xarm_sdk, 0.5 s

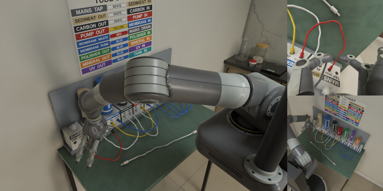R 554 345 973, 14 -5 -99, -48 87 -11, 13, tips 0 -19 157, 30 124 157, 0 17 160, -30 122 159. Base. Camera -140 623 1715, 65 -53 -55, -63 -78 0
arm.set_servo_cartesian([554.1, 345.4, 972.6, -173.6, 5.7, -150.4])
arm.set_gripper_position(72)
arm.move_thumb(0.0, -19.1, 157.5)
arm.move_index(30.3, 124.4, 156.8)
arm.move_middle(0.0, 17.1, 159.9)
arm.move_ring(-30.3, 122.3, 159.3)
base.move(0.0, 0.0, 0.0)

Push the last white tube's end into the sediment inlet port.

arm.set_servo_cartesian([488.4, 285.5, 961.6, -180.1, 1.8, -117.6])
arm.move_thumb(0.0, -19.2, 157.3)
arm.move_index(30.3, 124.3, 156.8)
arm.move_middle(0.0, 17.6, 160.1)
arm.move_ring(-30.3, 125.6, 155.8)
